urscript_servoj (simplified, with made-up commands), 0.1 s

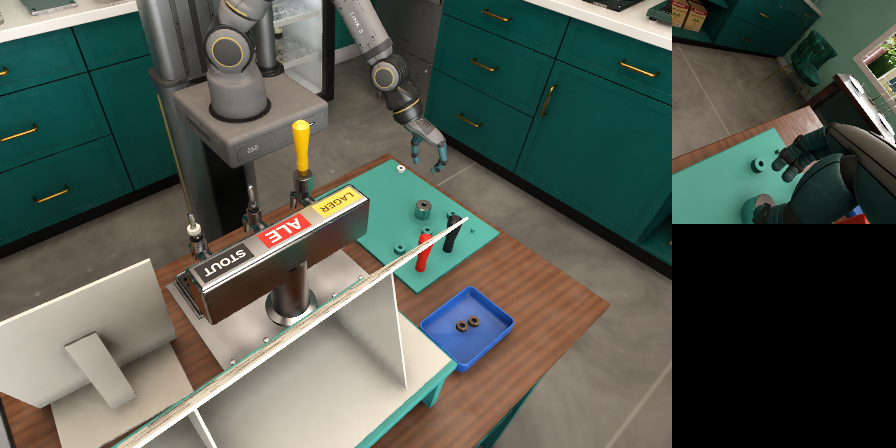R joints -52 27 -24 117 4 1 14, 469 226 125, 1 0 -100, 96 29 1, 33, tips 13 17 104, 20 62 106, 5 62 105. Torso joints 554. Base. Camera 968 -458 747, -54 46 -71, 63 77 2
servoj([-0.9049, 0.4743, -0.4124, 2.0455, 0.0635, 0.0211, 0.2378])
rq_move(151)
set_thumb([0.013, 0.017, 0.104])
set_index([0.020, 0.062, 0.106])
set_middle([0.005, 0.062, 0.105])
set_torso([0.554])
set_base([0.000, 0.000, 0.0000])

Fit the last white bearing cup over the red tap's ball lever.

servoj([-1.0235, 0.4231, -0.3887, 2.1968, 0.0513, -0.0802, 0.2249])
rq_move(150)
set_base([0.000, 0.000, -0.0001])
